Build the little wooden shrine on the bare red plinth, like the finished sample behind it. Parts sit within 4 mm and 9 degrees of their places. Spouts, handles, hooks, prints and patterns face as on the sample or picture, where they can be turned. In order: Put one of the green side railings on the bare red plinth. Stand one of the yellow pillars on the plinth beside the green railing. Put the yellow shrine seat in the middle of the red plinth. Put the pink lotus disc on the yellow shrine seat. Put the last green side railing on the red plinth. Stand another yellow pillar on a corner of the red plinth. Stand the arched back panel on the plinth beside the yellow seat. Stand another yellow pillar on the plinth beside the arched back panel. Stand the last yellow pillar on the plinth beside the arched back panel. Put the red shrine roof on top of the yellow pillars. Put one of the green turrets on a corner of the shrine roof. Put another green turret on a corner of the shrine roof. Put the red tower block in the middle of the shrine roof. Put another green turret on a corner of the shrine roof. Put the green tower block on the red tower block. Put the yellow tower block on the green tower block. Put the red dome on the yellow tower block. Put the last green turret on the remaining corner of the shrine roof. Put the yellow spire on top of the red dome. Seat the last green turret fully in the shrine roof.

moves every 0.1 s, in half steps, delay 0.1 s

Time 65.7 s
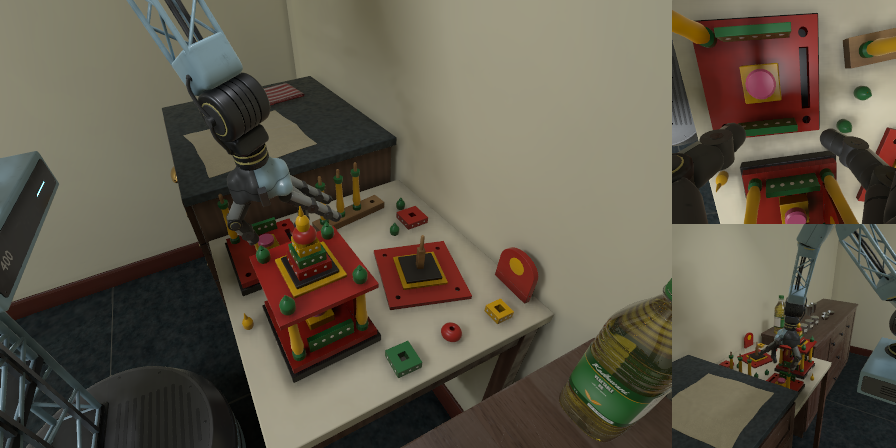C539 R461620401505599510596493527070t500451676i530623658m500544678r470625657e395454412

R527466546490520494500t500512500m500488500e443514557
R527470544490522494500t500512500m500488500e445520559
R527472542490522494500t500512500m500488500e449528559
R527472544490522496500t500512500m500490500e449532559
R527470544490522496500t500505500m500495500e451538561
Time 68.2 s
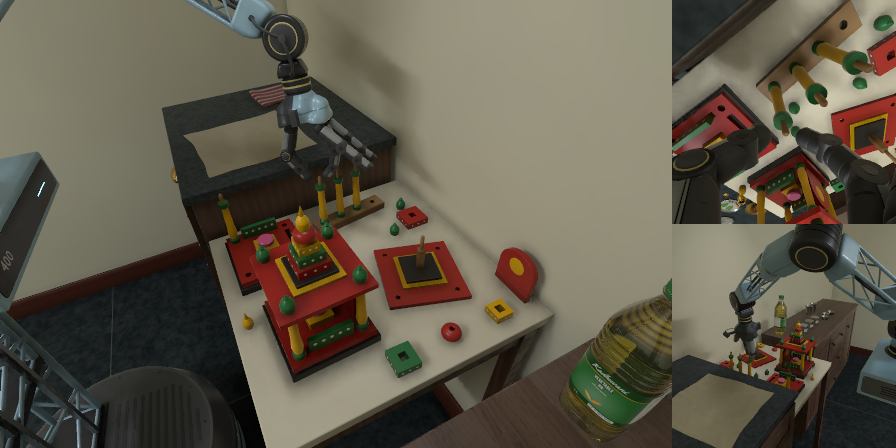C539 R481610433512598481597484481024t500475676i530623659m500522678r470625657e373483449

R500508498t500506500i500502498m500494500
Rt500506500m500494500
Rt500506500m500494500
Rt500506500m500494500
Rt500506500m500499500
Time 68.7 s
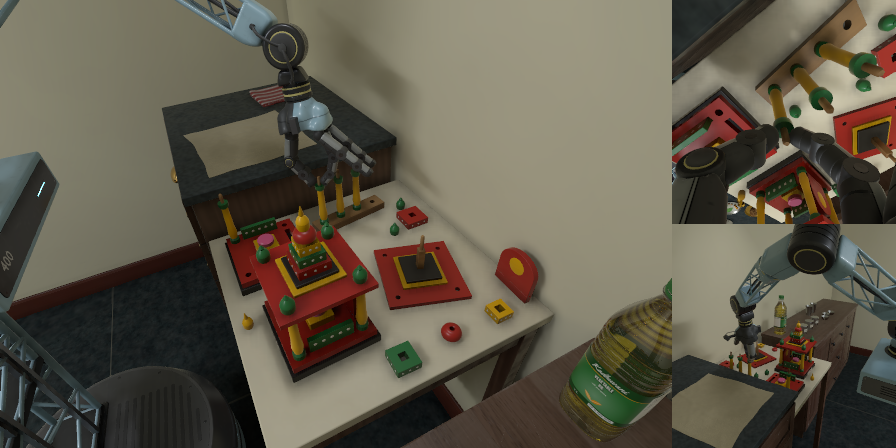C539 R481613432513597482597484481007t500484676i530622660m500514679r470625657e374484449

R500500500t500506499
Rt500503498m500493497r500499501
Rt500504498i500499500m500486495r500496503
Rt500505497i500495504m500484493r500492507
R500498500i500492506m500486494r500493506
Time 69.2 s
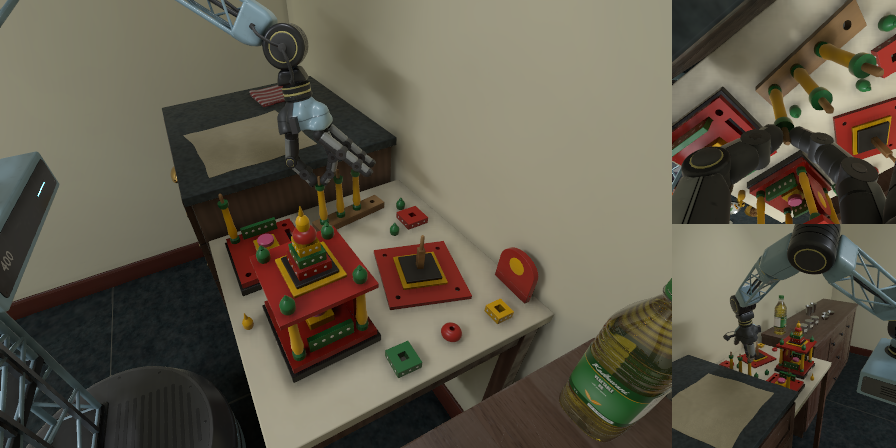C539 R481613433512597482597484481004t500487676i530619662m500513679r470622659e374484449

R500484500i500494505r500492506e492500502
R500468500i500496503m500488495r500492506
R500458498i500499501r500492506
R500454498500498500500i500498501r500492505
R494448492
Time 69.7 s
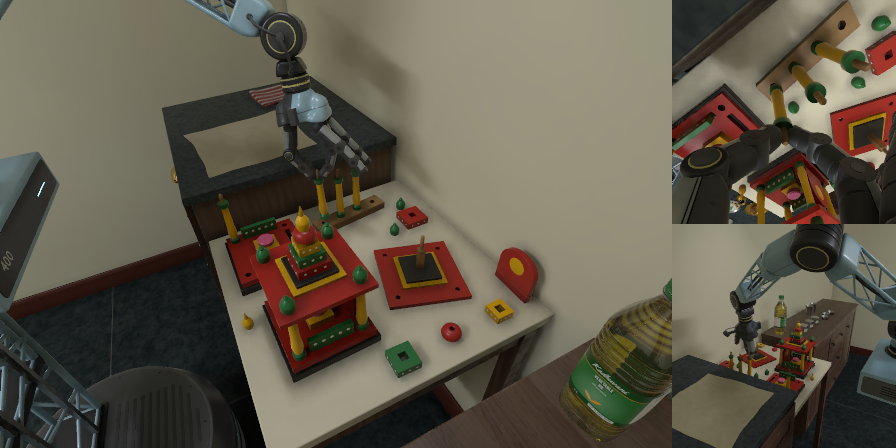C539 R481606432513597482597484481003t500486676i530609669m500513678r470611668e371480448

R482446480498498500500
R463458457498496500500r500495503e464456477
R445472437500494500500r500494503e458450471
R431484423500494502500
R427492417500494502500
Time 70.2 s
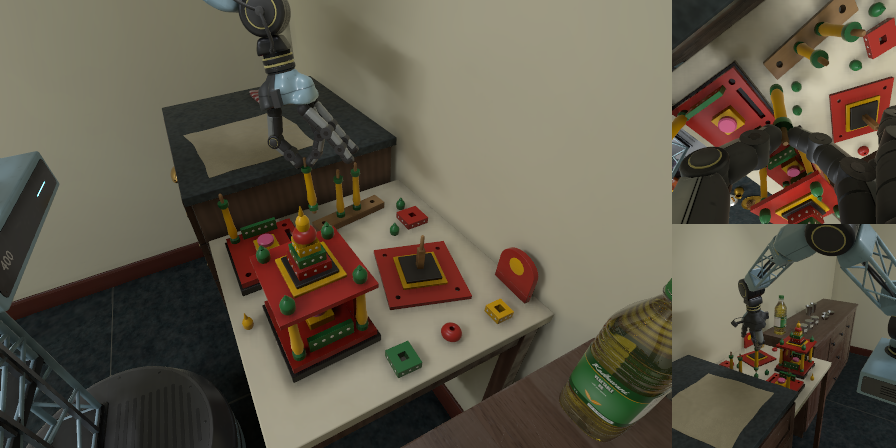C539 R472595422514597482597483485003t500486676i530603673m500513678r470601674e362467440

R425498417498494500500r500496502
R425500417498494500500e463450455
R425502417498492500500e467454455
R427504417498494502500e475454452
R433508423498496502500e483460454
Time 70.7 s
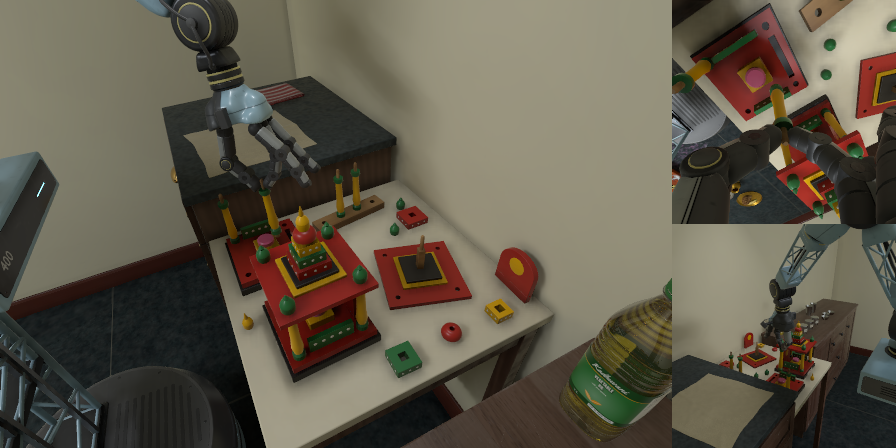C539 R452595400515597483598483491003t500486676i530603673m500513678r470597676e353452426

R443516435498496502500e493468462
R461528455498496500500e510484480
R478536476e524498496
R492534490e526508506
R498524496e520508506
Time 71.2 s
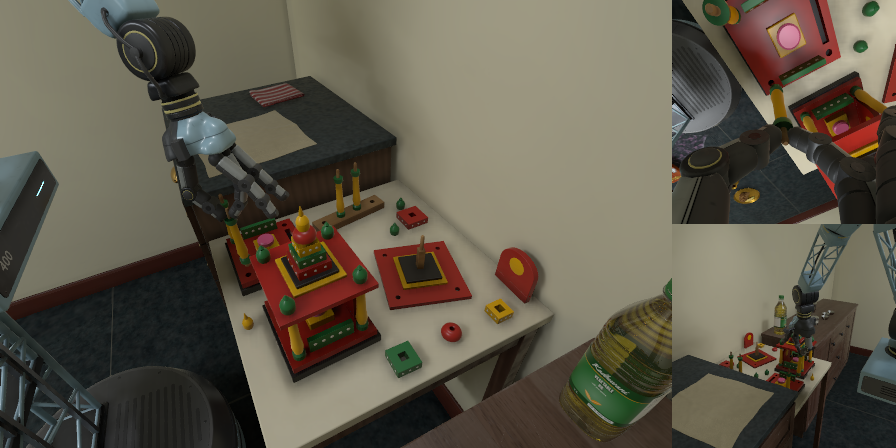C539 R441600388515597483598483494003t500486676i530603673m500513678r470596676e355448420

Re510504504
hold
R500500502
hold
hold
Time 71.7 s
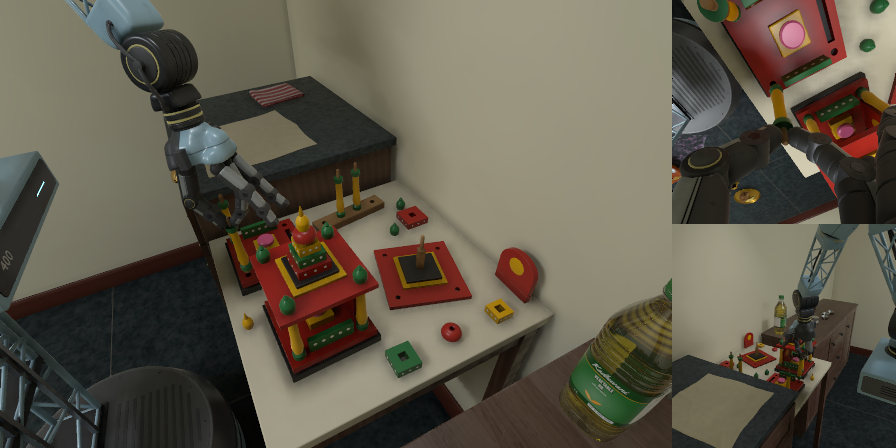C539 R441603387515597483598484494003t500486676i530603673m500513678r470596676e357449421

R502504498502500504500
R506508498504500506500
R508510500502500506500
R504510500502500504500
R500512500
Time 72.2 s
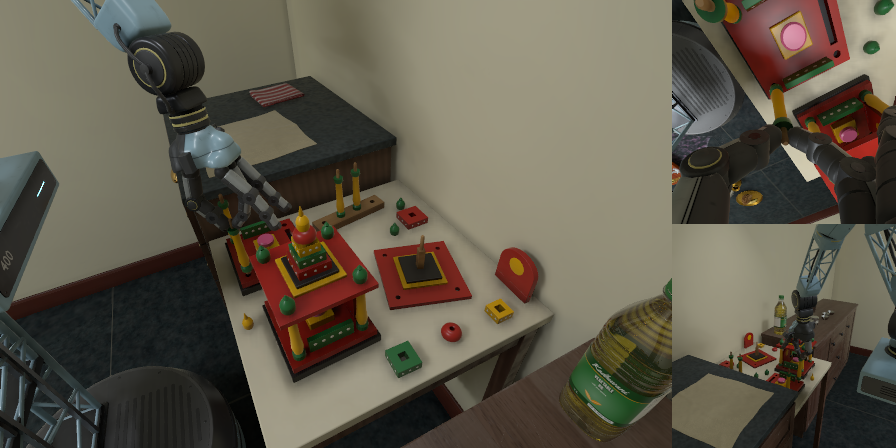C539 R442605387512598484599487494003t500486676i530603673m500513678r470596676e363449421

R500512500
R502516500
R500522500
R500524500
R500522500
